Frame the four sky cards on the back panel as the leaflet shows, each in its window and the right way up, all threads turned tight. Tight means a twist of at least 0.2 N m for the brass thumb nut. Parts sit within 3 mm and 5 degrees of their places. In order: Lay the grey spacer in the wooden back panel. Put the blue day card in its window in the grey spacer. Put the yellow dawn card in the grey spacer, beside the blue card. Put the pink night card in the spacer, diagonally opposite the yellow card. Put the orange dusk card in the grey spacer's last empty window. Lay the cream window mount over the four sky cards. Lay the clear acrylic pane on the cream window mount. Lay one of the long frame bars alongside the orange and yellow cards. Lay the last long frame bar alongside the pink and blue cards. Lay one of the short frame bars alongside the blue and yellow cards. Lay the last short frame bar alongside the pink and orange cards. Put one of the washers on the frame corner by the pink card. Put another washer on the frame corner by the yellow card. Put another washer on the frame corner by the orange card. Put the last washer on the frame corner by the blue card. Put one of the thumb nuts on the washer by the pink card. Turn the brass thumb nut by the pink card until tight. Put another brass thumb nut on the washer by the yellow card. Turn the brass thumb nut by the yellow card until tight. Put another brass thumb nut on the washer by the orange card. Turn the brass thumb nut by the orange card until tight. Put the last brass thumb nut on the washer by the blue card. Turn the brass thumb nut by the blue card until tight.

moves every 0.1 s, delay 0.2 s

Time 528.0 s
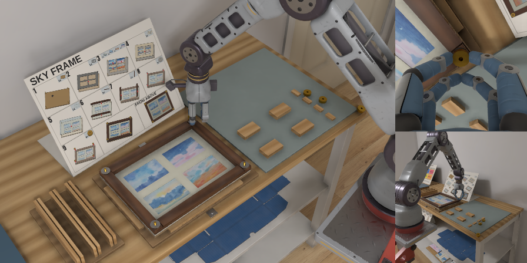C546 R502765521500600500494500600019t518483647i518518647m482507643r482493643e560637483

R494500494500560500500
R493500495500560500500
R492500497500560500500
R491500499500560500500
R492500501500556500500
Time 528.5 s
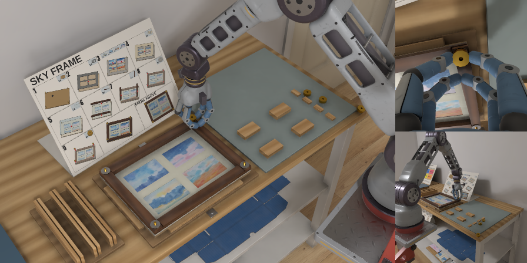C546 R500765516500600500592500540019t518483647i518518647m482507643r482493643e559637481

R495500501500535500500
R498500500500513500500
Rt500510496i500487495m500499499r500501499
Rt500506498i500491497m500503501r500497501
Rt500504498i500495498
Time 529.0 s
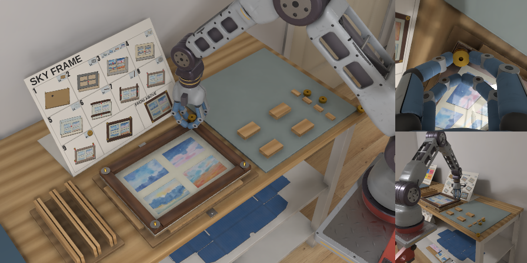C546 R496765516500600500594500466019t518483647i518518647m482507643r482493643e557639481

R500500500500499500500t500501499i500498499m500500501r500500501
R501500500500495500500t501500500i500499500m500498499r500502499
R503500500500481500500t500499500i500499500m500499499r500501499
R506500499500465500500i500501500
R507500500500453500500t500499500m500501500r500499500
R508500502500446500500t500498499i500503499m500503500r500497500
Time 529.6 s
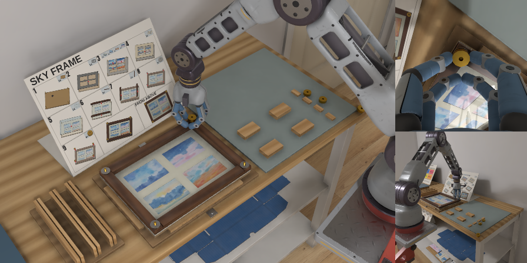C546 R497765516500600500598500478022t518481647i518520647m482507643r482492643e558638481

R508500503500443500500t500497499i500503499m500504500r500496500
R507500505500442500500t500498500i500502500m500506501r500494501
R506500507500442500500i500500501m500508502r500492502
R505500508500442500500m500508503r500492503
R502499508500442500500i500499500m500507503r500493503
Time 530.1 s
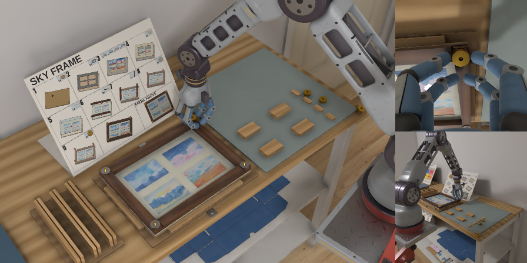C546 R501765517500600500573500568029t518478646i518523646m482512643r482488643e560637482

R500500508500442500500
R499500508500442500500
R498500508500442500500
R496500507500442500500m500501500r500499500
R494501506500442500500
